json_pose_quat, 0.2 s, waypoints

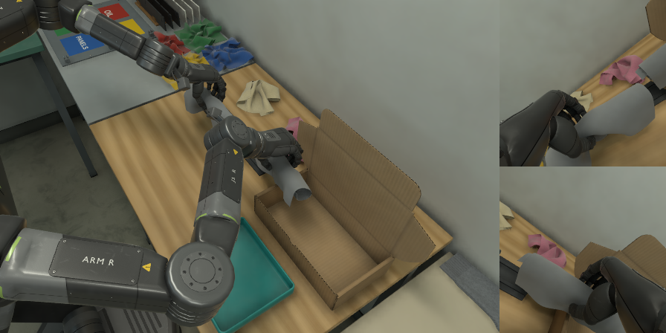R 613 -148 145, 23 0 -97, 97 -1 23, 35, tips 17 18 125, 21 69 126, 4 67 126, -13 66 121, -28 63 109. L 584 135 146, 14 0 -99, -99 1 -14, 33, tips 16 -20 125, 21 -69 126, 4 -68 126, -13 -65 121, -28 -62 109. Base. Camera 214 -633 841, 35 55 -76, 84 -54 0
{"right": {"position": [0.613, -0.148, 0.145], "rotation": [0.084, 0.704, 0.700, 0.083], "gripper": 0.035, "thumb": [0.017, 0.018, 0.125], "index": [0.021, 0.069, 0.126], "middle": [0.004, 0.067, 0.126], "ring": [-0.013, 0.066, 0.121], "little": [-0.028, 0.063, 0.109]}, "left": {"position": [0.584, 0.135, 0.146], "rotation": [0.048, -0.702, 0.709, -0.050], "gripper": 0.033, "thumb": [0.016, -0.020, 0.125], "index": [0.021, -0.069, 0.126], "middle": [0.004, -0.068, 0.126], "ring": [-0.013, -0.065, 0.121], "little": [-0.028, -0.062, 0.109]}, "base": [0.000, 0.000, 0.000]}

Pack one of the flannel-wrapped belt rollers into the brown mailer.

{"right": {"position": [0.612, -0.149, 0.145], "rotation": [0.083, 0.704, 0.700, 0.083], "gripper": 0.020, "thumb": [0.017, 0.044, 0.119], "index": [0.021, 0.053, 0.122], "middle": [0.004, 0.059, 0.123], "ring": [-0.012, 0.064, 0.121], "little": [-0.028, 0.061, 0.109]}, "left": {"position": [0.584, 0.134, 0.147], "gripper": 0.019, "thumb": [0.017, -0.043, 0.119], "index": [0.020, -0.056, 0.123], "middle": [0.005, -0.060, 0.124], "ring": [-0.012, -0.062, 0.121], "little": [-0.028, -0.063, 0.109]}, "base": [0.000, -0.006, 0.000]}
